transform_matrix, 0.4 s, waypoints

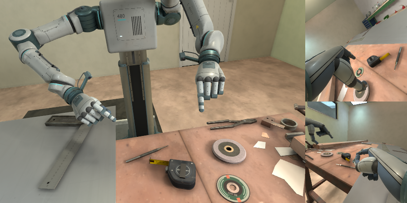R 579 -108 86, 17 67 -72, 90 19 39, 0, tips 33 78 94, 29 110 116, 5 29 74, -8 26 69, -19 29 64. L 654 172 148, 37 -14 -92, -86 32 -39, 51, tips 15 1 122, 16 -95 121, 6 -36 87, -9 -31 78, -18 -32 70. Camera 1092 -14 442, -86 9 -51, 13 99 -6
right matrix: -0.398 0.901 0.173 0.579 0.715 0.187 0.673 -0.108 0.574 0.392 -0.719 0.086; gripper: 0.000; thumb: 0.033 0.078 0.094; index: 0.029 0.110 0.116; middle: 0.005 0.029 0.074; ring: -0.008 0.026 0.069; little: -0.019 0.029 0.064
left matrix: -0.353 -0.861 0.366 0.654 -0.936 0.325 -0.137 0.172 -0.001 -0.391 -0.920 0.148; gripper: 0.051; thumb: 0.015 0.001 0.122; index: 0.016 -0.095 0.121; middle: 0.006 -0.036 0.087; ring: -0.009 -0.031 0.078; little: -0.018 -0.032 0.070

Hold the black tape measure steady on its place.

right matrix: -0.747 0.654 0.122 0.630 0.589 0.566 0.577 -0.079 0.308 0.503 -0.808 0.059; thumb: 0.033 0.079 0.095; index: 0.029 0.111 0.115; ring: -0.008 0.026 0.068; little: -0.019 0.029 0.065
left matrix: -0.433 -0.853 0.291 0.722 -0.878 0.472 0.079 0.119 -0.205 -0.221 -0.954 0.102; thumb: 0.015 0.001 0.121; middle: 0.006 -0.037 0.087; ring: -0.009 -0.031 0.077
